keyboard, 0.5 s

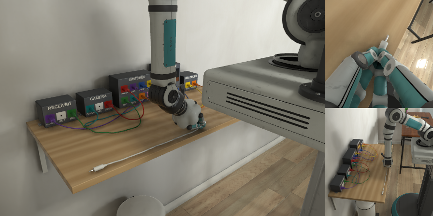R 140 397 819, 53 65 54, 53 24 -81, 4, tips 0 -13 151, 8 -4 151, 10 7 152, -1 6 150, -6 -4 150. Base. Camera 1336, 0 38 93, 100 -1 0

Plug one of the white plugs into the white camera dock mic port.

> r9 w1 x4 thumb 0 2 -1 index -2 1 -1 middle -2 -2 -2 ring 1 -2 -2 little 3 1 -1
